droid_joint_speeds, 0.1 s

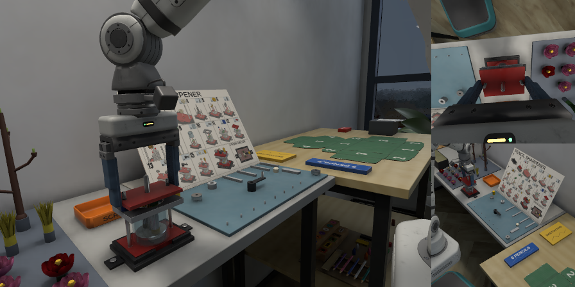R joints -25 21 107 0 52 35, 507 206 101, 1 0 -100, 18 98 0, 93. Torso joints 390. Camera 184 458 245, 57 -80 -19, -82 -58 -5

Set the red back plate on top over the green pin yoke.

[0.00, 0.01, 0.00, 0.00, -0.01, 0.00, 0.02, 0.000]
